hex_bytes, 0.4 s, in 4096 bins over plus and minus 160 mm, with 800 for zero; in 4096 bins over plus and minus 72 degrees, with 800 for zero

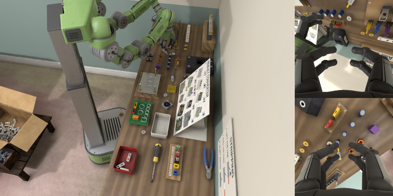R 154 1038 1327, 7 100 -1, -86 6 -51, 23, tips 19 -20 147, 18 20 147, -18 20 147, -18 -20 147. L 173 954 1453, 56 60 -57, 41 39 82, 33, tips 18 25 130, 18 -24 130, -18 -24 131, -18 23 130. Base. Camera 1990, 0 78 63, 100 0 0

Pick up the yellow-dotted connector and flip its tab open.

801800800800800800D068008008008008008008008008008008008008007FF800800800800BCE800800800800800800800800800800800800891A5F84F
